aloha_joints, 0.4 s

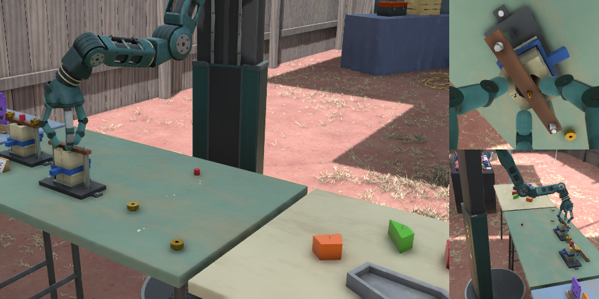R joints 22 20 79 -33 -74 -124, 486 -229 127, 2 -1 -100, -25 97 -1, 38, tips 0 -28 153, 24 14 153, -24 14 153. Torso joints 825. Base. Camera 1579 560 555, -90 -30 -32, -33 95 2
[0.390, 0.354, 1.372, -0.569, -1.288, -2.168, 0.26, 0.000, -0.028, 0.153, 0.024, 0.014, 0.153, -0.024, 0.014, 0.153, 0.825, 0.000, 0.000, 0.000]

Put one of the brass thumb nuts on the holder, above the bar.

[0.361, 0.286, 1.523, -0.555, -1.287, -2.207, 0.26, 0.000, -0.028, 0.153, 0.023, 0.013, 0.153, -0.023, 0.013, 0.153, 0.825, 0.000, 0.000, 0.000]
